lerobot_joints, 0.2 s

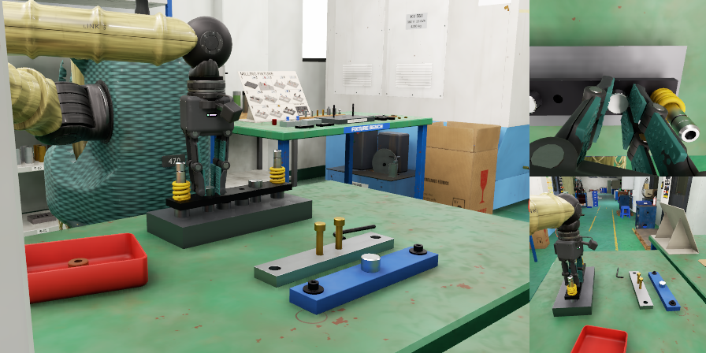R joints 116 46 78 123 -71 -87 -93, 586 -124 935, 0 0 -100, -22 -97 0, 21. Torso joints 476. Base. Camera 1379 -571 1125, -80 57 -19, 58 81 0
{"j1.pos": 116.2, "j2.pos": 46.4, "j3.pos": 77.6, "j4.pos": 122.7, "j5.pos": -71.3, "j6.pos": -86.6, "j7.pos": -93.3, "grip.pos": 19, "t1.pos": 476.0, "forward.pos": 0.0, "left.pos": 0.0, "turn_left.pos": 0.0}

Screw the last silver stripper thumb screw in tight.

{"j1.pos": 118.2, "j2.pos": 46.0, "j3.pos": 75.1, "j4.pos": 122.6, "j5.pos": -70.3, "j6.pos": -85.0, "j7.pos": -67.9, "grip.pos": 0, "t1.pos": 476.6, "forward.pos": 0.0, "left.pos": 0.2, "turn_left.pos": 0.0}
